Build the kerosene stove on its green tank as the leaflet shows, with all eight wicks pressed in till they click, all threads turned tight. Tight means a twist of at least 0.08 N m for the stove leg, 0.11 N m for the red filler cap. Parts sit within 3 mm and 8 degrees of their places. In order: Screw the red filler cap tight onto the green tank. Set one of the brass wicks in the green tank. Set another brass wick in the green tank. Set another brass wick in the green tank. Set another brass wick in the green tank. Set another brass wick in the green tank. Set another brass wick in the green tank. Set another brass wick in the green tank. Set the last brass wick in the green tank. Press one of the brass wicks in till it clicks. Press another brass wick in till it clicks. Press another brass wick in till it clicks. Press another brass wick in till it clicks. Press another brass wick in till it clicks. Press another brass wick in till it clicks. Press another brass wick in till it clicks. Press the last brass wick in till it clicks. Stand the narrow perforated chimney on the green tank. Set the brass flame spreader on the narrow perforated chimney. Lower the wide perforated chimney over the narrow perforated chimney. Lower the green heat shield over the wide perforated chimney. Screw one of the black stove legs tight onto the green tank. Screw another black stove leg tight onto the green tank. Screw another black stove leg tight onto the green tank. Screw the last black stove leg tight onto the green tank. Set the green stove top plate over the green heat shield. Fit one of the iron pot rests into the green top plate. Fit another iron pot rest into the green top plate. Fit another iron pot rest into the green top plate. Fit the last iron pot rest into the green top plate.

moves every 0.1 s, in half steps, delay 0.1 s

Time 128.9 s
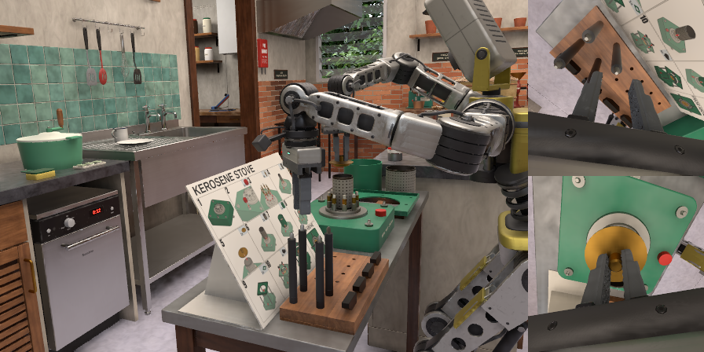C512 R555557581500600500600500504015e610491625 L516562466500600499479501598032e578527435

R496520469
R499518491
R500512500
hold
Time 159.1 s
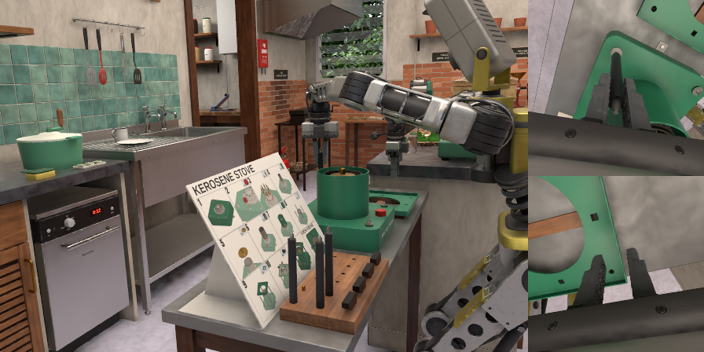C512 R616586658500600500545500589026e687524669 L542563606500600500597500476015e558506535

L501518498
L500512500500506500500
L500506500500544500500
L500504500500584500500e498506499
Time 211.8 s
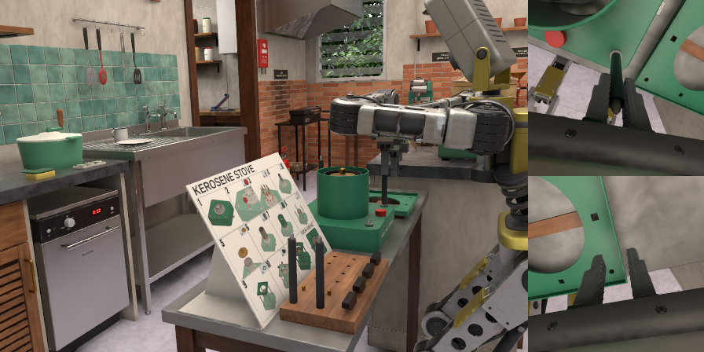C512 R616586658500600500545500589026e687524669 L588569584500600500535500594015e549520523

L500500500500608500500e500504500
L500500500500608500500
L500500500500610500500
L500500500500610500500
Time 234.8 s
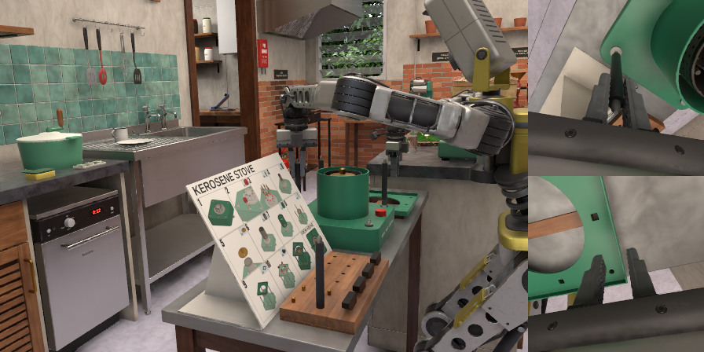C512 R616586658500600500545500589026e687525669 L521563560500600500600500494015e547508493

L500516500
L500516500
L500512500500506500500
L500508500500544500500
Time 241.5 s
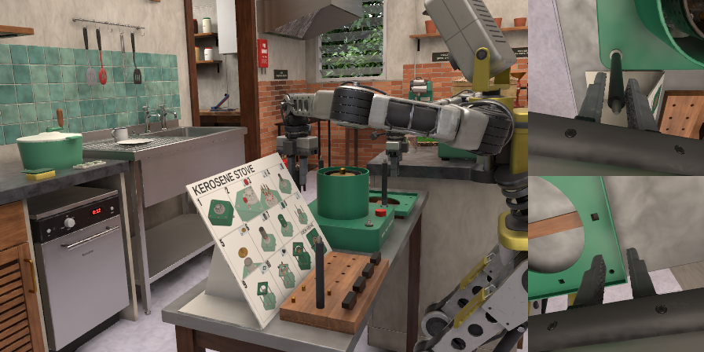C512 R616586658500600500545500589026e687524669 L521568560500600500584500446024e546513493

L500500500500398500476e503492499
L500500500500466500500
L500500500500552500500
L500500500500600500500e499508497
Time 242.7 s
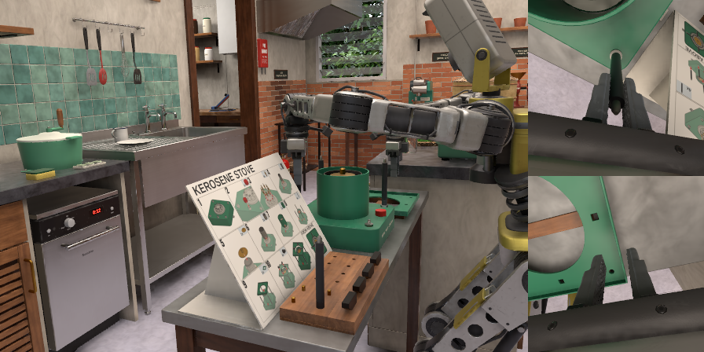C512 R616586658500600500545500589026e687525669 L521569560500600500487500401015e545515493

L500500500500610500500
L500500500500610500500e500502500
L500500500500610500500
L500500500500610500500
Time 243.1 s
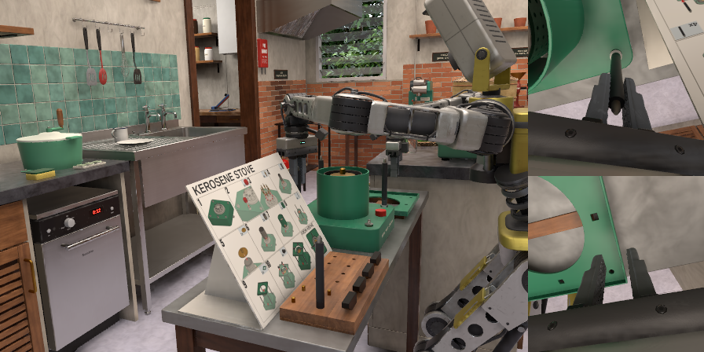C512 R616586658500600500545500589026e687524669 L521569560500600500412500452015e545516492

L500500500500610500500
L500500500500610500500e500502500
L500500500500610500500
L500500500500610500500
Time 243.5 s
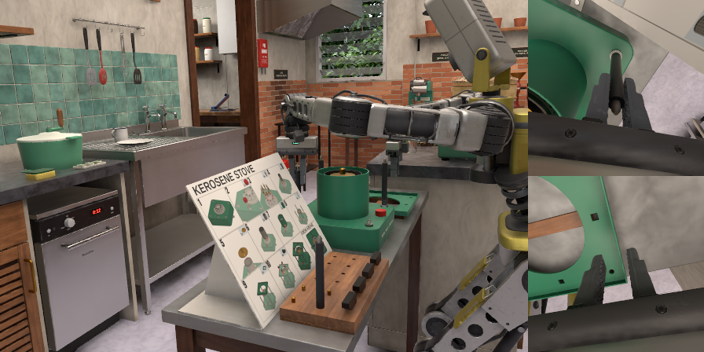C512 R616586658500600500545500589026e687525669 L521569560500600500403500523015e545518492

L500500500500610500500e499500502
L500500500500608500500
L500500500500608500500
L500500500500610500500
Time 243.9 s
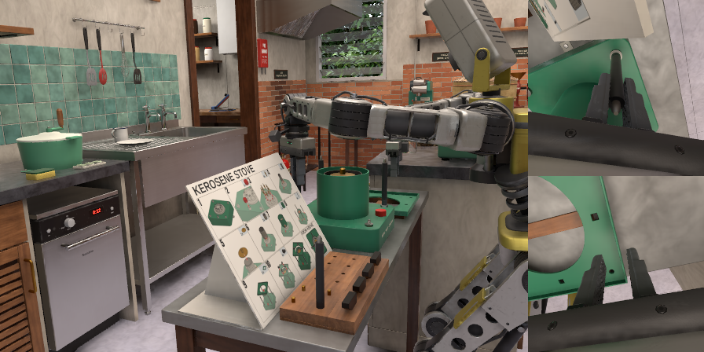C512 R616586658500600500545500589026e687525669 L521569560500600500461500592015e545519493

L500500500500610500500e500500500
L500500500500610500500
L500500500500610500500
L500500500500610500500
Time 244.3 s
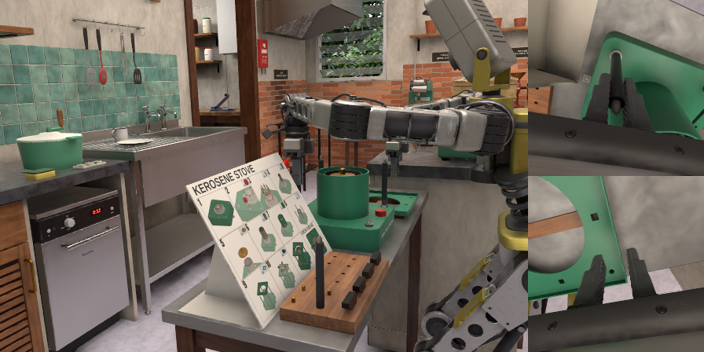C512 R616586658500600500545500589026e687525669 L521569560500600500542500591015e545520493

L500500500500606500500e501500498
L500500500500572500500
L500500500500528500500
L500500500500506500500
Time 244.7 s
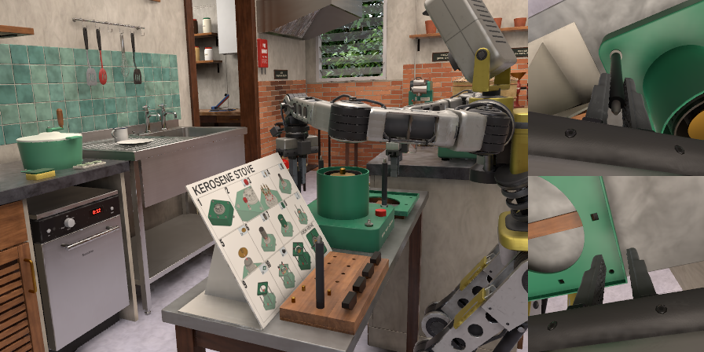C512 R616586658500600500545500589026e687525669 L521569560500600500588500548015e545520493

hold
L500500500500496500510
L500500500500462500509
L500500500500420500500
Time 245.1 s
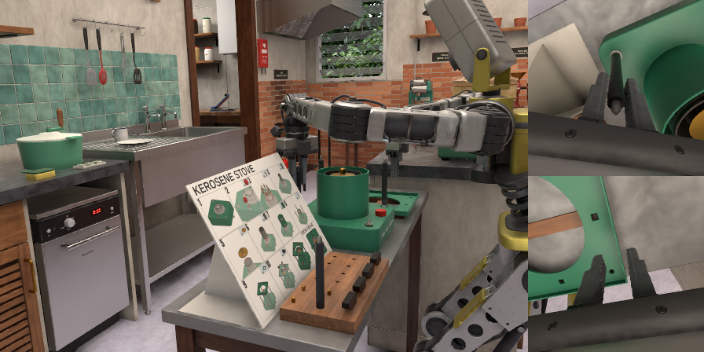C512 R616586658500600500545500589026e687525669 L521569560500600500586500552025e545520493

L500500500500396500500e501496498
L500500500500390500500
L500500500500390500500
L500500500500392500500e501490503
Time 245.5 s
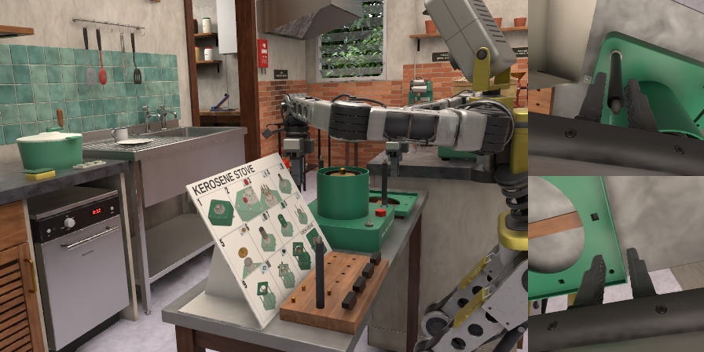C512 R616586658500600500545500589026e687524669 L521569560500600500535500594024e545520492

L500500500500392500500
L500498500500390500500
L500500500500390500500
L500500500500390500500e501494498
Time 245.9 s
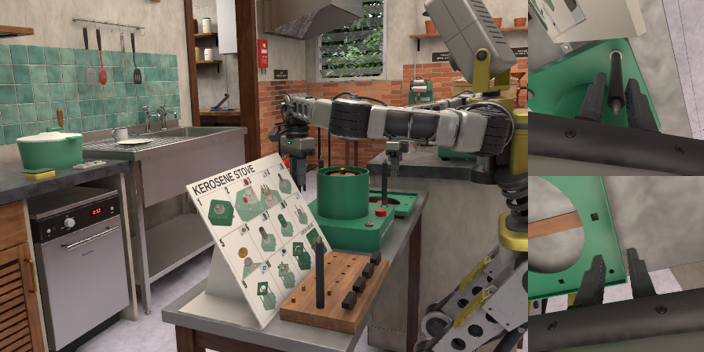C512 R616586658500600500545500589026e687525669 L521569560500600500445500584024e545519492

L502500501500390500500
L500500500500390500500
L500502500500392500500e501490504
L500500500500392500500
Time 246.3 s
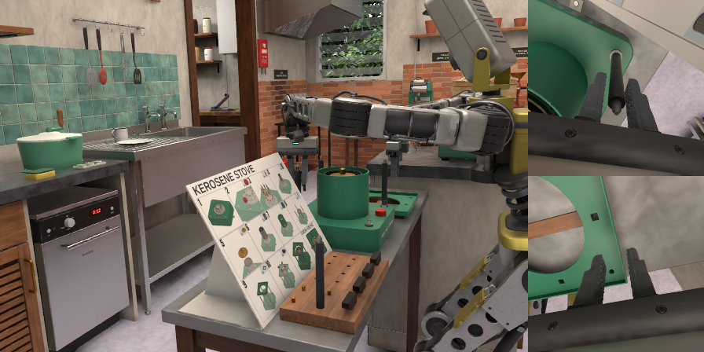C512 R616586658500600500545500589026e687525669 L521569560500600500403500526024e545518492

L500498500500390500500
L500500500501390498500
L500500500500390500500e501490503
L500500500500390500500
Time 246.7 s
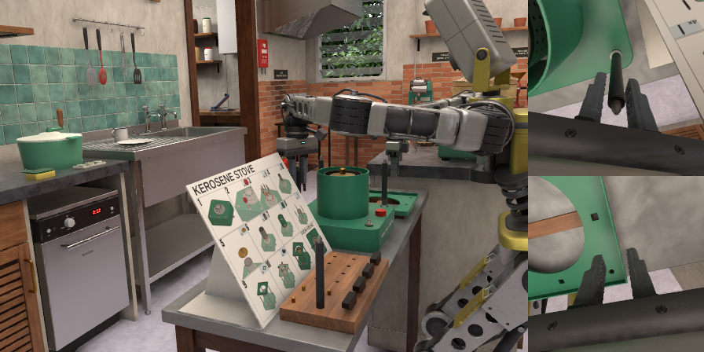C512 R616586658500600500545500589026e687525669 L521569560500600500422500437024e545517493

L500498500500392500500
L498500499500390500500
L500500500500390500500e502490501
L500500500500392500500
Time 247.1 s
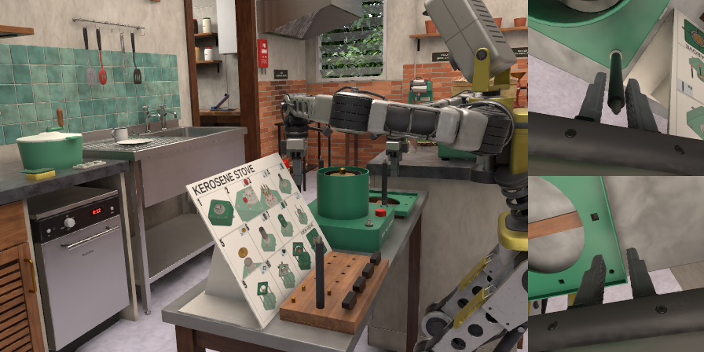C512 R616586658500600500545500589026e687525669 L521569560500600500494500400024e545516493

L502500501500392500500
L500500500500390500500e502490501
L500500500500390500500
L500500500500390500500
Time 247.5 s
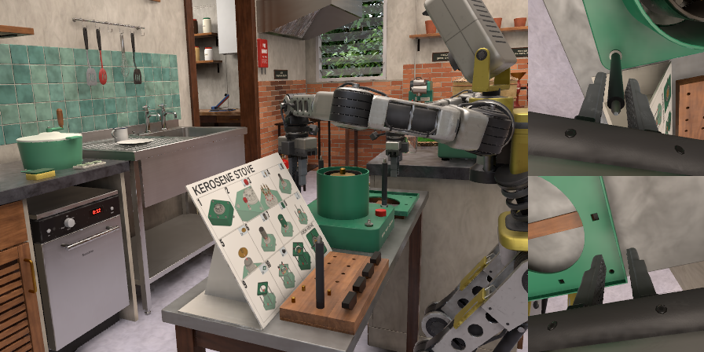C512 R616586658500600500545500589026e687525669 L521569560500600500570500429024e546514493

L500500500500390500500e502490501
L500500500500396500476
L500500500500466500500
L500500500500554500500
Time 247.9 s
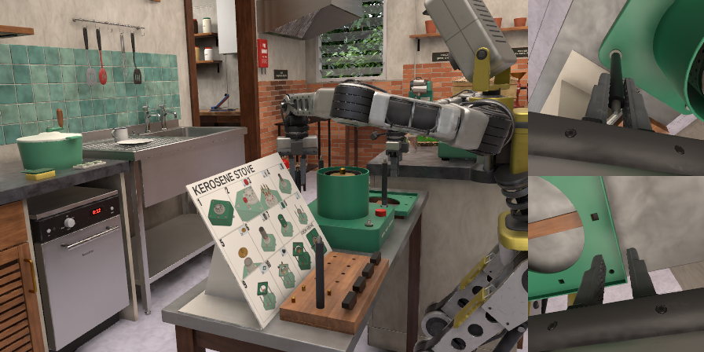C512 R616586658500600500545500589026e687524669 L521569560500600500600500495015e546512493

L500500500500600500500e499508497
L500500500500610500500
L500500500500610500500e500502500
L500500500500608500500
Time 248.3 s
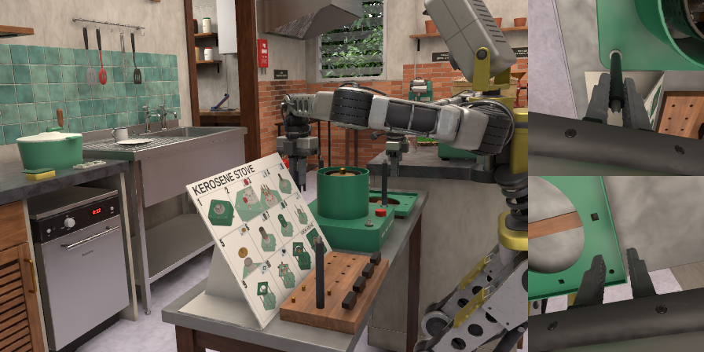C512 R616586658500600500545500589026e687524669 L521569560500600500571500430015e546513493

L500500500500610500500
L500500500500610500500
L500500500500610500500e499508497
L500500500500610500500
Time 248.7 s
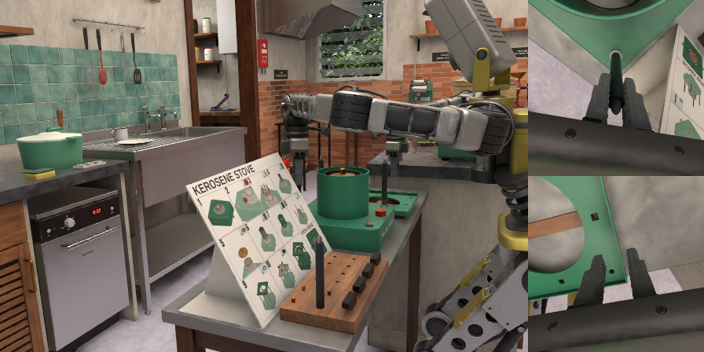C512 R616586658500600500545500589026e687525669 L521569560500600500496500400015e545515493

L500500500500610500500e500500500
L500500500500608500500
L500500500500608500500
L500500500500610500500
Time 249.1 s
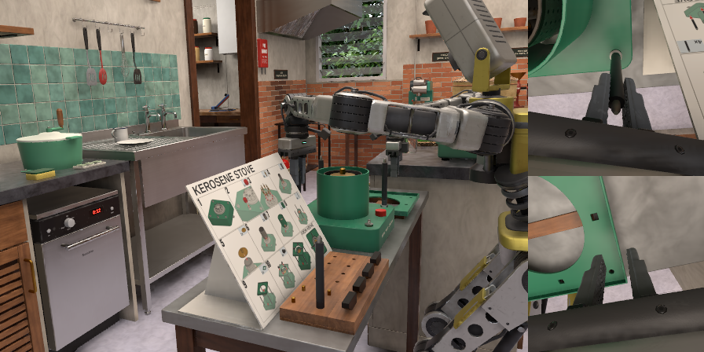C512 R616586658500600500545500589026e687525669 L521569560500600500431500428015e545516493

L500500500500610500500e499502502
L500500500500610500500
L500500500500610500500
L500500500500610500500
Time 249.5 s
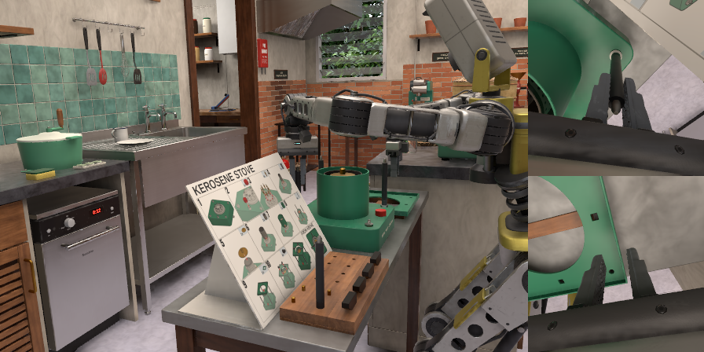C512 R616586658500600500545500589026e687525669 L521569560500600500401500514015e545517492

L500500500500610500500e499500504
L500500500500610500500
L500500500500610500500
L500500500500610500500
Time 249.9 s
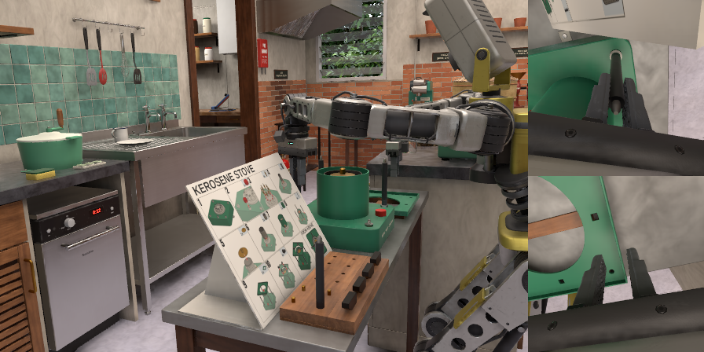C512 R616586658500600500545500589026e687525669 L521569560500600500444500583015e545519492

L500500500500610500500e500500500
L500500500500608500500
L500500500500608500500
L500500500500610500500
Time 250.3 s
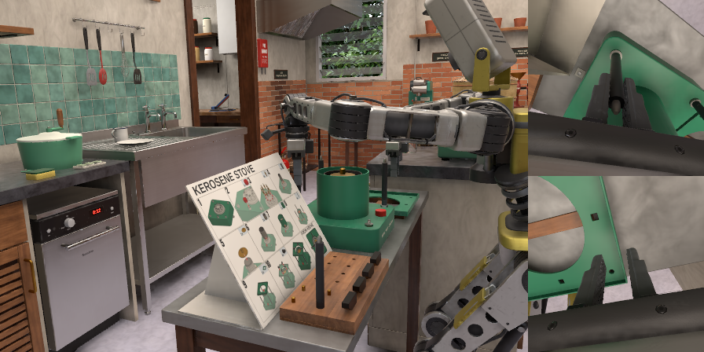C512 R616586658500600500545500589026e687525669 L521569560500600500523500597015e545520492

L500500500500610500500e500500500
L500500500500608500500
L500500500500572500500
L500500500500528500500
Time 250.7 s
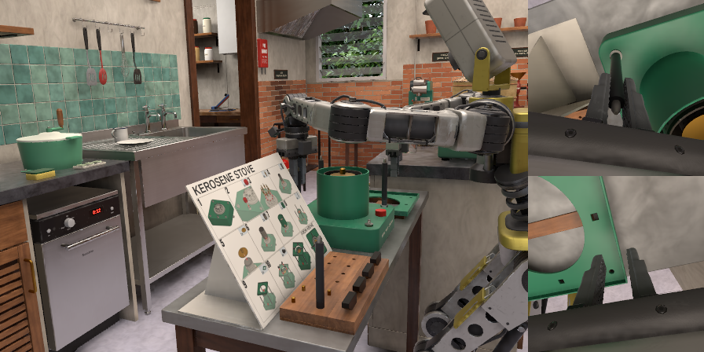C512 R616586658500600500545500589026e687524669 L521569560500600500586500551015e545521493

hold
hold
L500500500500454500510
L500500500500406500509e501496498
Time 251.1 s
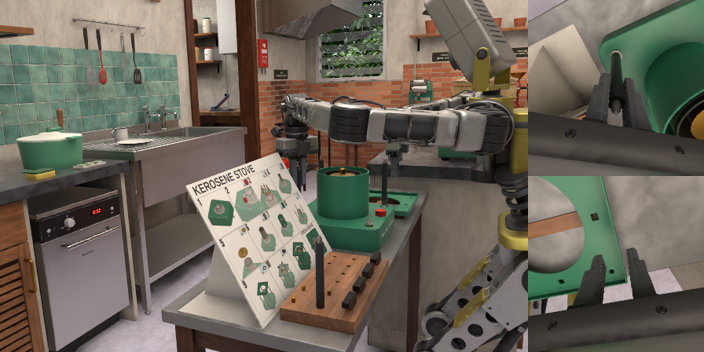C512 R616586658500600500545500589026e687524669 L521569560500600500586500550018e544521493

L500500500500392500500
L500500500500392500500e501490503
L500502500500390500500
L500500500500390500500
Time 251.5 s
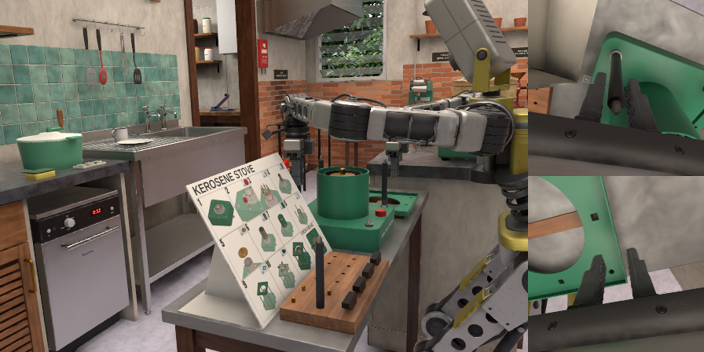C512 R616587658500600500545500589026e687525669 L521569560500600500522500597024e545520492

L500498500500390500500
L500500500500390500500e500492500
L500500500500390500500
L500500500500390500500
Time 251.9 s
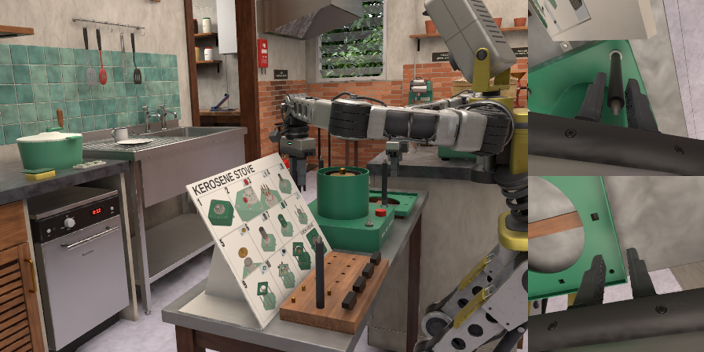C512 R616586658500600500545500589026e687525669 L521569561500600500442500582024e545519492

L500502500500390500500e501492504
L500500500500390500500
L502498501500390500500
L500498500501390498500
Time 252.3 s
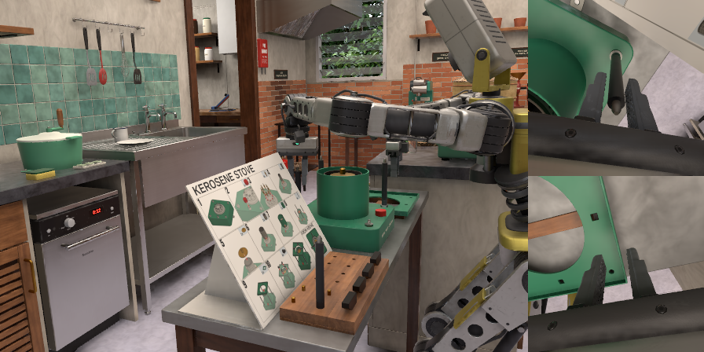C512 R616586658500600500545500589026e687525669 L521569560500600500401500512024e545518492

L500500500501392498500e501494498
L500500500500390500500
L500500500500390500500
L500502500500390500500e502492501
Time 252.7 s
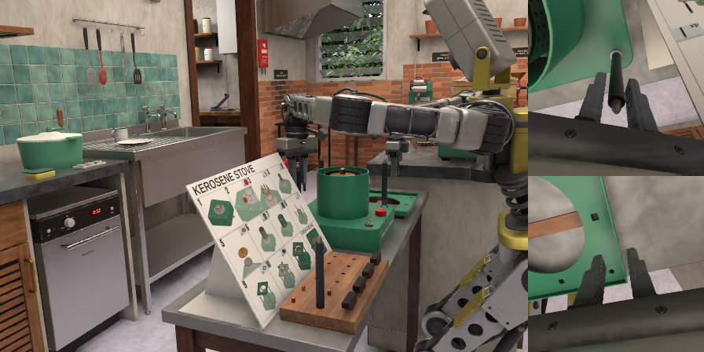C512 R616586658500600500545500589026e687524669 L521569561500600500425500434024e545517492

L500500500500390500500
L500498500500392500500
L500500500500392500500e502490501
L500500500500390500500
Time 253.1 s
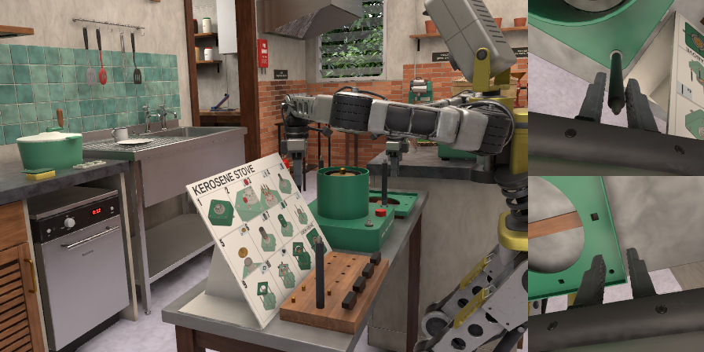C512 R616586658500600500545500589026e687525669 L521569560500600500498500400024e545516493

L500500500500390500500
L500500500500390500500
L500500500500390500500e502490501
L500500500500390500500
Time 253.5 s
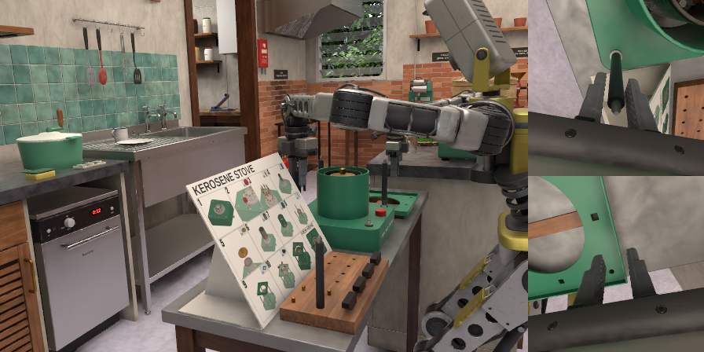C512 R616586658500600500545500589026e687525669 L521569560500600500573500432024e545514493

L500500500500390500500
L500500500500406500476e502492501
L500500500500484500500
L500500500500566500500
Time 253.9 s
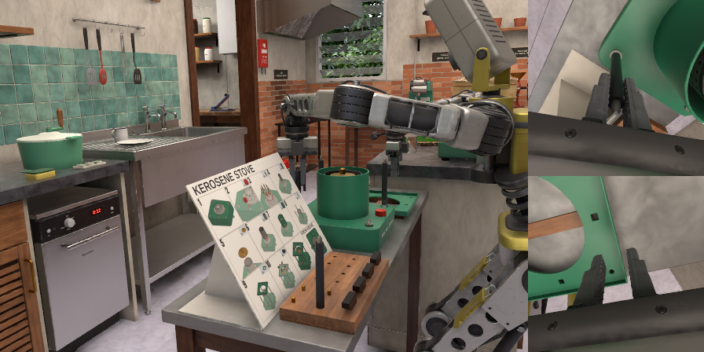C512 R616586658500600500545500589026e687525669 L521569560500600500600500493015e546512493

L500500500500602500500e499508497
L500500500500610500500
L500500500500610500500e499506496
L500500500500610500500
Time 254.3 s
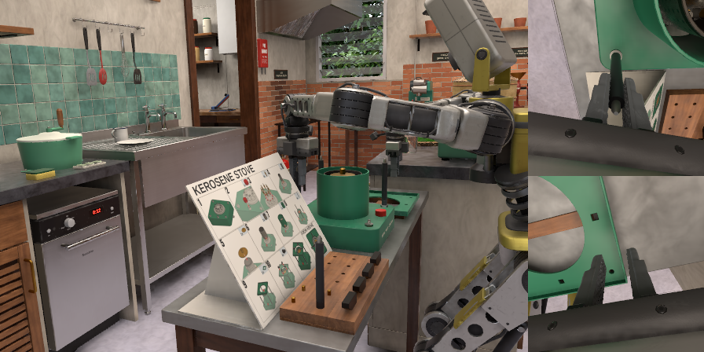C512 R616586658500600500545500589026e687525669 L521569560500600500576500435015e546514493

L500500500500610500500
L500500500501610498500e500504500
L500500500500610500500
L500500500500610500500
